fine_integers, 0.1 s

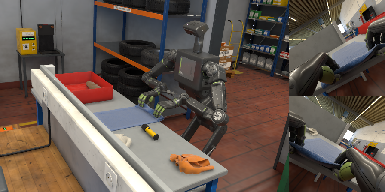R 387 -80 875, 54 17 -83, 84 -1 54, 8, tips 16 38 122, 21 60 125, 4 62 124, -13 59 122, -28 61 109. L 385 72 876, 52 -18 -84, -85 0 -53, 7, tips 15 -30 126, 22 -53 126, 3 -52 127, -13 -50 122, -28 -51 109. Base. Camera 1439 1481 1670, -52 -78 -36, -84 53 8
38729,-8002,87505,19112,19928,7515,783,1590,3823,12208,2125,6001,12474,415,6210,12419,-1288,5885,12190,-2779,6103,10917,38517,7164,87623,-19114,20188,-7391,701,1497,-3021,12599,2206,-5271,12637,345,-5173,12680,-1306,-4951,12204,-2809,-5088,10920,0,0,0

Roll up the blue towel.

38978,-7976,87999,20296,20833,6214,0,1690,4723,11908,2025,5401,12274,415,5810,12319,-1288,5685,12190,-2777,5959,10917,38673,7149,88026,-20288,21080,-6133,0,1697,-5521,11799,2006,-4171,12137,445,-4573,12280,-1280,-4789,12141,-2710,-4889,10912,7,2,0
